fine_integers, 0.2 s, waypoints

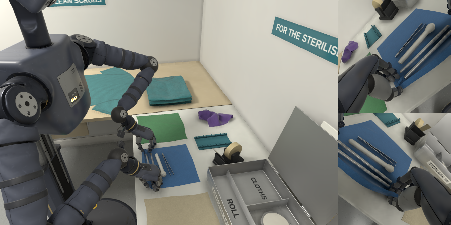R 374 -80 865, 0 0 -100, 93 36 0, 5, tips 15 35 125, 21 55 126, 4 56 125, -12 56 122, -28 57 109. L 327 122 865, 0 0 -100, -100 -9 0, 17, tips 15 -28 125, 21 -61 126, 4 -60 126, -13 -62 122, -28 -66 110. Base. Camera 496 -663 1611, -6 83 -56, 100 6 -1
37416,-8013,86530,-17702,-25951,-28,499,1513,3525,12474,2147,5455,12597,430,5592,12533,-1242,5637,12192,-2768,5716,10947,32684,12150,86545,-23178,21163,1,1705,1463,-2848,12512,2064,-6086,12603,442,-6020,12570,-1264,-6233,12157,-2751,-6580,10953,0,0,0

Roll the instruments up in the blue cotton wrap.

37395,-8023,86434,-17697,-25947,-6,0,1512,4137,12476,2148,4797,12496,429,5090,12540,-1243,5032,12193,-2763,5114,10947,32707,12233,86308,-23185,21145,58,478,1462,-3601,12412,2064,-5386,12503,442,-5418,12470,-1264,-5731,12158,-2751,-5972,10953,10,0,0
